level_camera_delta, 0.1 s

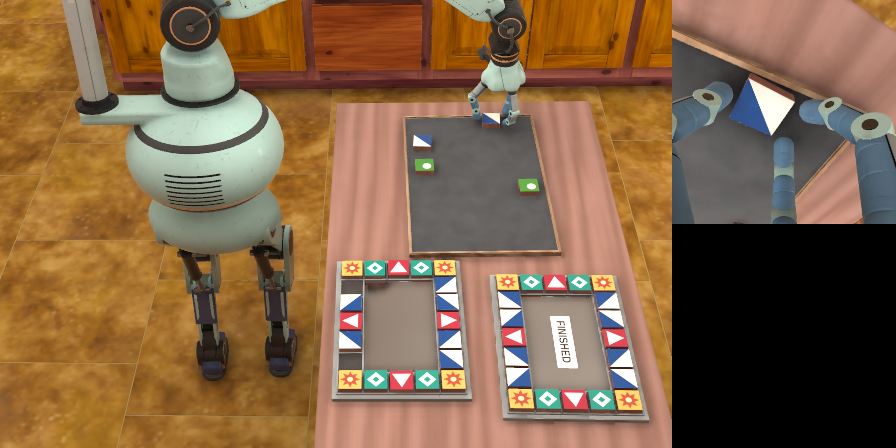R 325 1311 1723, 3 100 0, 99 -3 -10, 50, tips 0 -53 147, 20 12 147, -20 12 146. Base. Camera 2104, -3 69 72, 100 4 0

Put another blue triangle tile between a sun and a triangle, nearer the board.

R499505500500500500499t500500500i500500500m500500500
